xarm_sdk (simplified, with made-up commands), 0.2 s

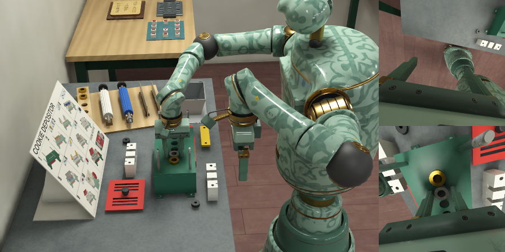R 494 -16 98, -1 1 -100, 100 2 -1, 41. L 312 339 331, -1 0 -100, 0 -100 0, 110. Base. Camera 431 1360 1125, 1 -83 -56, -100 1 -2
right.set_servo_cartesian([493.7, -15.7, 97.5, -179.3, -0.5, 91.2])
right.set_gripper_position(315)
left.set_servo_cartesian([311.8, 338.7, 331.4, -180.0, 0.3, -0.2])
left.set_gripper_position(850)
base.move(0.0, 0.0, 0.0)

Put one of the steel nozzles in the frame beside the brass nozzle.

right.set_servo_cartesian([493.9, -15.6, 97.5, -179.4, -0.5, 91.1])
right.set_gripper_position(316)
left.set_servo_cartesian([311.9, 338.8, 331.4, -180.0, 0.3, -0.2])
